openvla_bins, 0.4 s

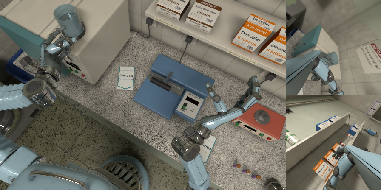R 277 -35 577, -6 -97 24, 98 -11 -19, 108, tips 16 23 126, 25 155 127, 7 155 127, -11 156 122, -28 156 103. L -264 -217 647, 73 -67 13, 58 51 -64, 73, tips 16 -23 127, 16 -155 127, 7 -69 82, -9 -63 74, -21 -61 66. Camera 1015, 0 -37 -93

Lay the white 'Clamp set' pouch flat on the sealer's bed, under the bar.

128 128 128 128 128 128 244 128 128 128 124 128 128 127 101 126 128 107 130 129 117 134 128 128 128 128 128 128 173 128 128 128 128 128 128 128 128 128 128 128 128 128 128 127
